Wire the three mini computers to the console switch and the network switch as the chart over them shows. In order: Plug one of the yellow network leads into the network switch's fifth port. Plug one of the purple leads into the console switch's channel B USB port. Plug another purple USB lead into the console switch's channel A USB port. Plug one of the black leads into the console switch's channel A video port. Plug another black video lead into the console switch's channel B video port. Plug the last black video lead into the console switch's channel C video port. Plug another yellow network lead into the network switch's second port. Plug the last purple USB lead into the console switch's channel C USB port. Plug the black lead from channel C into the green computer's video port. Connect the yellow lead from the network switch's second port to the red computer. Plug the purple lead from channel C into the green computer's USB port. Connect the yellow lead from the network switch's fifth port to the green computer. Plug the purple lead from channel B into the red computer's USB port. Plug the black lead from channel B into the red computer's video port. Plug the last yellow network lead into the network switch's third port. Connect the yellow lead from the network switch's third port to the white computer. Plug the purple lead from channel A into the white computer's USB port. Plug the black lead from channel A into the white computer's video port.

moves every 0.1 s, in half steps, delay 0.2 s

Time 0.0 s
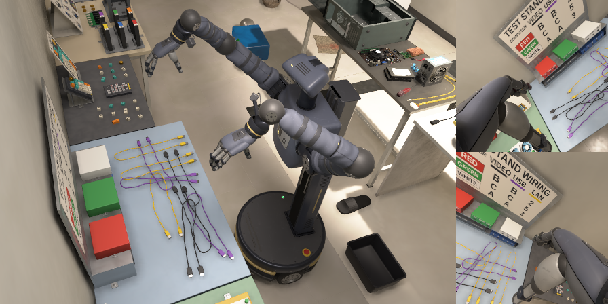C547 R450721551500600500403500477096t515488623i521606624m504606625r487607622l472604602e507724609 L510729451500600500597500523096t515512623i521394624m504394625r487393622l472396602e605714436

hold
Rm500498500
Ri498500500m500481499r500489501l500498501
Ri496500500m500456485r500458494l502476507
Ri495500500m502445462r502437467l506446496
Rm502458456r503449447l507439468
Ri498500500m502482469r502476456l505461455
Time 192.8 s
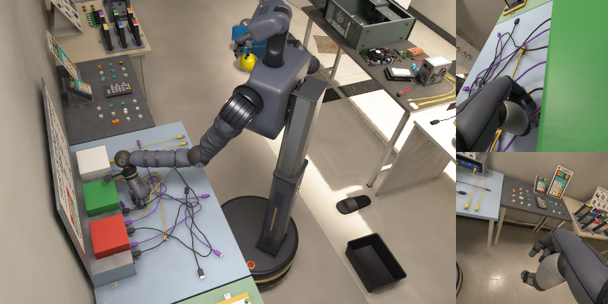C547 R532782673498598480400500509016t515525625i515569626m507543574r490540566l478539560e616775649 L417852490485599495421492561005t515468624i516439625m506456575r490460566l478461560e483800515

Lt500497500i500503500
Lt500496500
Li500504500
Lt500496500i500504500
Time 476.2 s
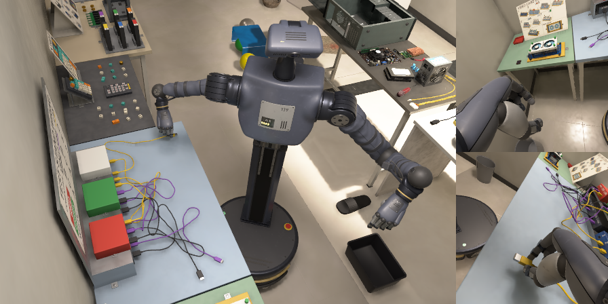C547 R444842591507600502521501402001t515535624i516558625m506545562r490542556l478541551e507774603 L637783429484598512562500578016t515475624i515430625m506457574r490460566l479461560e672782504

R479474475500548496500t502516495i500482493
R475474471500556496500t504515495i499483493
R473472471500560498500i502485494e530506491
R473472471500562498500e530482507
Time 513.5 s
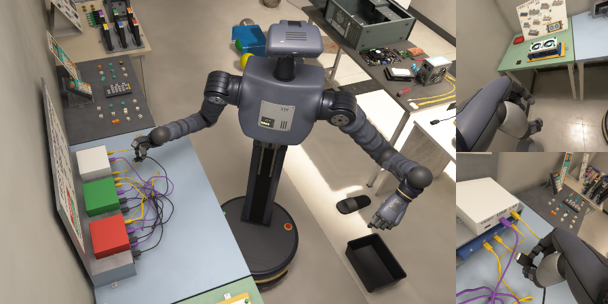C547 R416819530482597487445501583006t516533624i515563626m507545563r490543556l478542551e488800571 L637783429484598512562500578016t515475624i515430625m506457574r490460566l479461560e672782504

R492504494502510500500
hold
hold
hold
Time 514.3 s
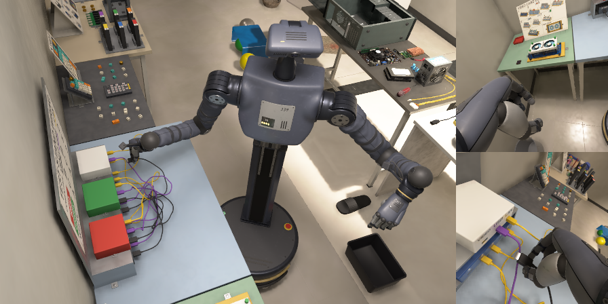C547 R408822528479597491458499591006t516533624i515563626m507545563r490543556l478542551e482802563 L637783429484598512562500578016t515475624i515430625m506457574r490460566l479461560e672782504

R455510478504508502500
R463506484502506502500
R473502487e475494485
R482502493
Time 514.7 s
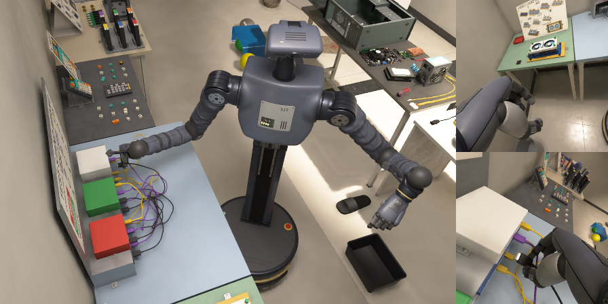C547 R399824523478597496464496593006t515533624i515563626m507545563r490543556l478542551e474802555 L637783429484598512562500578016t515475624i515430625m506457574r490460566l479461560e672782504

R492500496
hold
hold
hold
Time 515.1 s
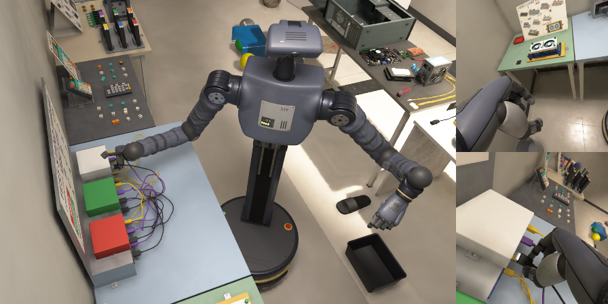C547 R396824522478597495464496593006t515533624i515563626m507545563r490543556l478542551e472801554 L637783429484598512562500578016t515475624i515430625m506457574r490460566l479461560e672782504

R498500500
R494500500
R492500498
R494500498
R496500498
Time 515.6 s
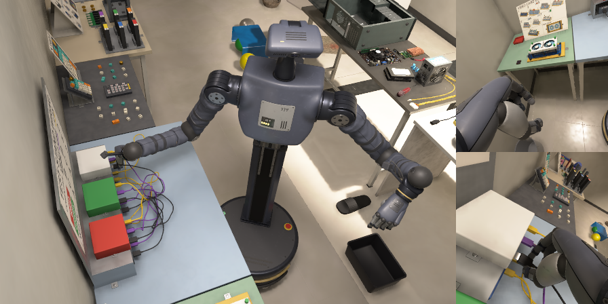C547 R395824522477597495464496593006t515533624i515563626m507545563r490543556l478542551e471801554 L637783429484598512562500578016t515475624i515430625m506457574r490460566l479461560e672782504

R494500498
R494500498
R494500498
hold
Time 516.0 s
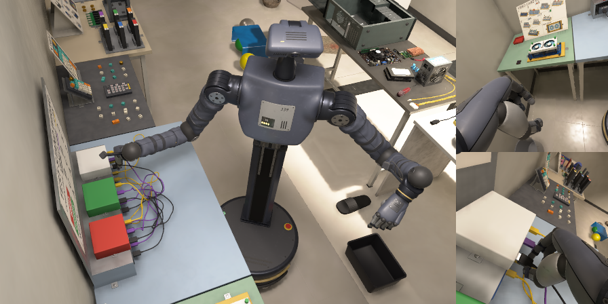C547 R395824522478597495464496593006t514533624i515563626m507545563r490543556l478542551e471801553 L637783429484598512562500578016t515475624i515430625m506457574r490460566l479461560e672782504

hold
R496500498
hold
R496500496500500500500t503517494i504480492
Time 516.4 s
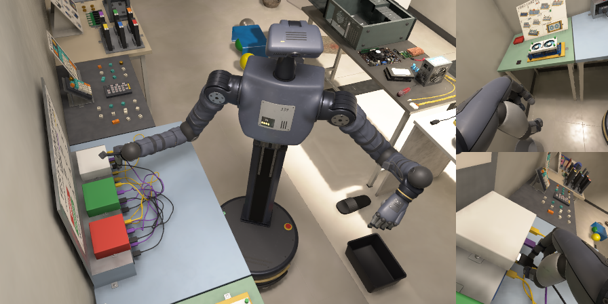C547 R394824522478597495464496593006t514533624i515563626m507545563r490543556l478542551e471801553 L637783429484598512562500578016t515475624i515430625m506457574r490460566l479461560e672782504

R496498496502502496500t505527488i506470486
R496496496506502492500t505530486i506468484
R494496494508500490500t505531486i506467484e483498477
R494496494507500488500e490502464
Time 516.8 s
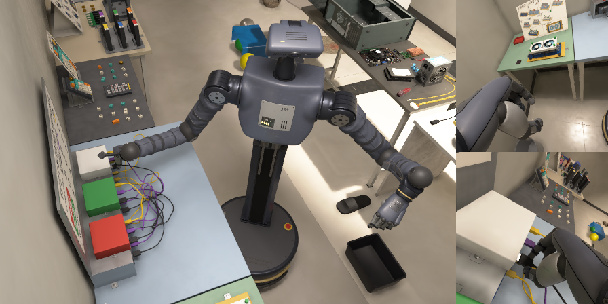C547 R394824522480598497465496594005t514534624i515562625m507545563r490543556l478542551e470801552 L637783429484598512562500578016t515475624i515430625m506457574r490460566l479461560e672782504

R494496492506500490500e500506454
R494498492506502492500e506508452
R492498492504500494500e502504460
R492500492502500496500e499502474
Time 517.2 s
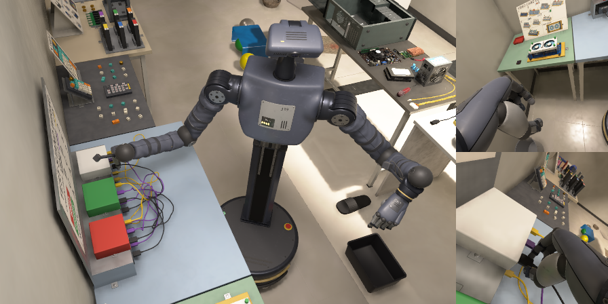C547 R394823521489599502466494594005t514534624i515562625m507545563r490543556l478542551e469802543 L637783429484598512562500578016t515475624i515430625m506457574r490460566l479461560e672782504

R490500490e497500478
R488500489500498500500e499500478
R485500487500498500500e499500478
R483502487e499500476
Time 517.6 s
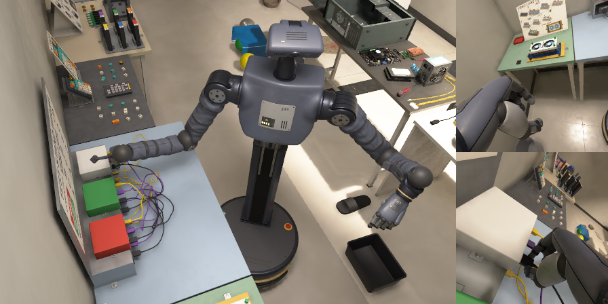C547 R394823521491600504466494594004t513535623i515563626m507545563r490543556l478542551e469802539 L638783430484598512562501578016t515475624i515430625m506457574r490460566l479461560e672782504

R481502485e499500476
R481502483t509529487e499500478
Re499500486
Rt507529487
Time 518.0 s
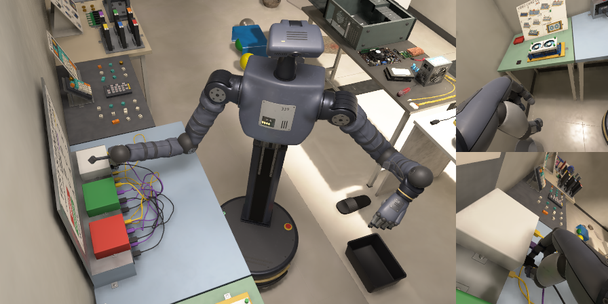C547 R392823520491600504467493594004t512536623i515564626m507545563r490543556l478542551e469802535 L638783430484598512562501578016t515475624i515430625m506457574r490460566l479461560e672782504

hold
hold
hold
R494502494500498500500t506522491i505473489e504500494
R496502500500500500500t502508498i502490498e508502490
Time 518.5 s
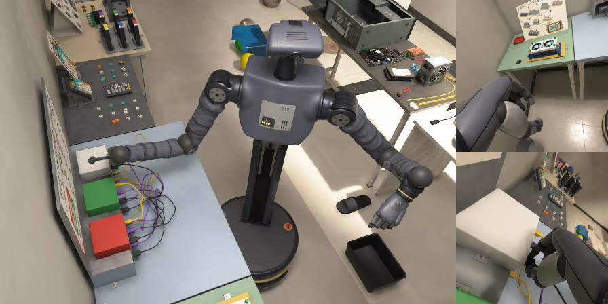C547 R392823520491600504467493594004t511536623i515564626m507545563r490543556l478542551e469802534 L638783430484598512562501578016t515475624i515430625m506457574r490460566l479461560e672782504

R498502500t500499500i500501500e509504486
Rt500498500i500502500e509504486
R500502500t500497500i500503500
R500500500t500496500i500503500
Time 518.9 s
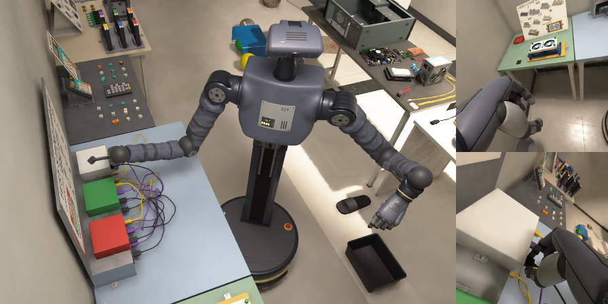C547 R392823519491600504467493594007t511534623i515567626m507545563r490543556l478542551e471803531 L637783429484598512562500578016t515475624i515430625m506457574r490460566l479461560e672782504

R504494502t501487501i500510499m500498503r500498504l500498504e504500494
R508486504500498500500t502479501i500516499m500499506r500499503l500499503e510502490
R518478505500492500500t503480501r500498507l501498506e522508491
R530470511500482500500m500500506r500500504l500500503e536512498
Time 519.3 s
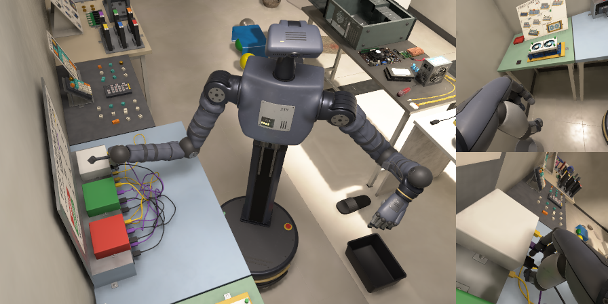C547 R393822520492600504466493594018t512526624i515573626m507544564r490542558l478541553e472803531 L637783429484598512562500578016t515475624i515430625m506457574r490460566l479461560e672782504

R545468518500470500500m500500506r500500504l500500503e555518516
R557466524498462500500t501498500r500500502l500500502
R571456531494466502500r500500502
R582446535490476504500
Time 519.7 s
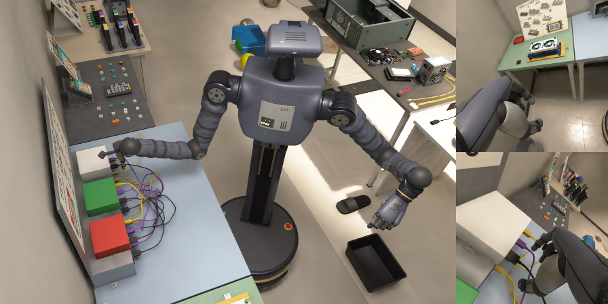C547 R400816523491600502451494587039t514510624i515584625m507544572r490541563l478540557e480806531 L637783429485598512562500578016t515475624i515430625m506457574r490460566l479461560e672782504

R577448533488486505500r500499501l501500501
R567454527490492504500r500499501
R551464520492496502500r500499501
R535476515494498500500l500499501
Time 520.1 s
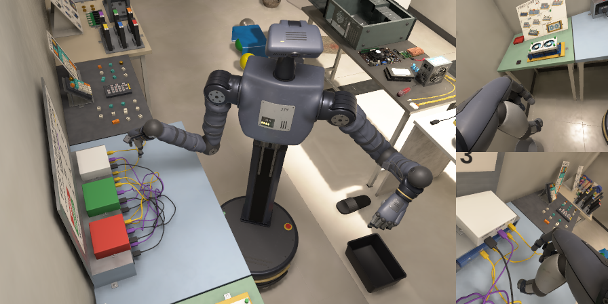C547 R418804530487599493437498578040t515509624i515584625m506544574r490541565l479540559e495808542 L637783429484598512562500578016t515475624i515430625m506457574r490460566l479461560e672782504

R516488507496498500500
R504496502
hold
hold
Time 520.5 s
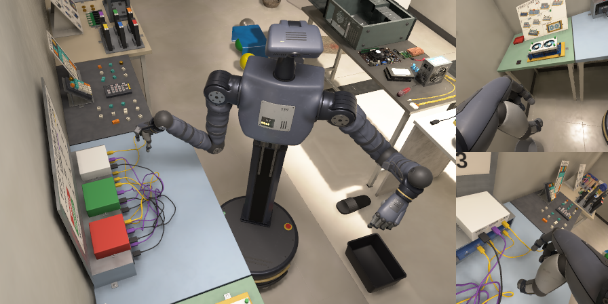C547 R423800531486598489436500577040t515509624i515584625m506544574r490540566l479539560e498808543 L637783429484598512562500578016t515475624i515430625m506457574r490460566l479461560e672782504

R500500500
hold
hold
hold
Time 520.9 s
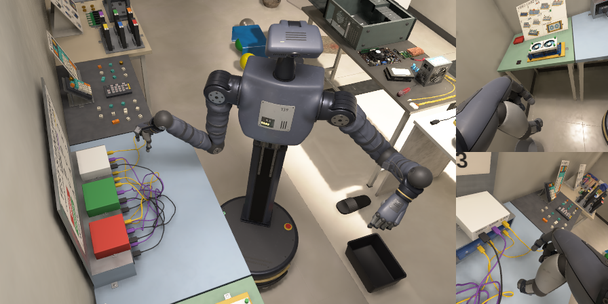C547 R423800531486598489436500577040t515509624i515584625m506544574r490540566l479539560e498808543 L637783429484598512562500578016t515475624i515430625m506457574r490460566l479461560e672782504

hold
hold
hold
hold
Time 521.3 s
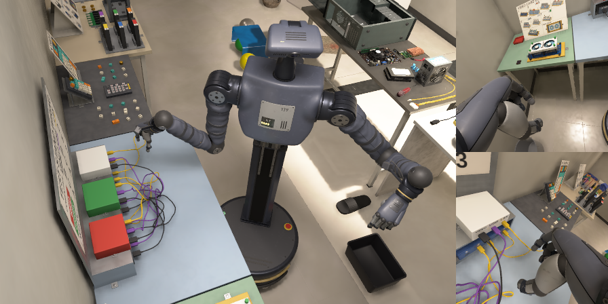C547 R423800531486598489436500577040t515509624i515584625m506544574r490540566l479539560e498808543 L637783429484598512562500578016t515475624i515430625m506457574r490460566l479461560e672782504

done
